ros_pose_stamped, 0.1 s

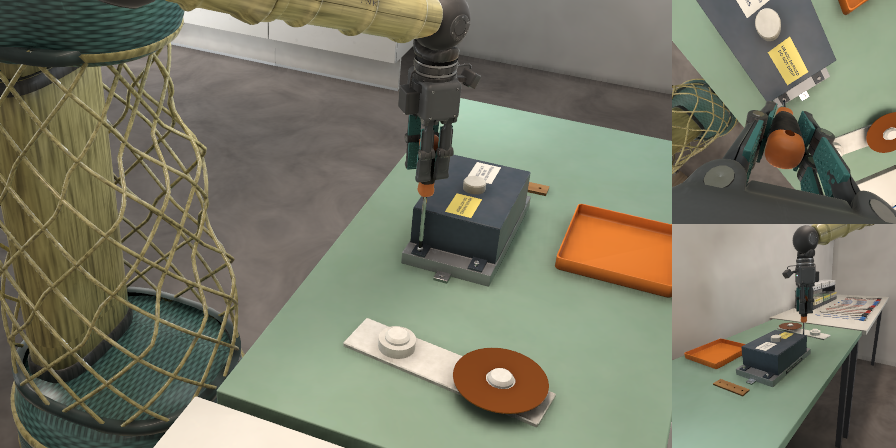R 735 -153 1010, 1 0 -100, 66 -75 1, 30. Camera 1088 -1362 1701, -32 78 -54, 92 40 3
pose: {position: {x: 0.7350, y: -0.1527, z: 1.0103}, orientation: {x: 0.936, y: 0.352, z: 0.003, w: 0.003}}
gripper: {position: 0.0303}

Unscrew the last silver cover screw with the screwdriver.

pose: {position: {x: 0.7352, y: -0.1530, z: 1.0122}, orientation: {x: 0.972, y: 0.234, z: 0.001, w: -0.001}}
gripper: {position: 0.0212}
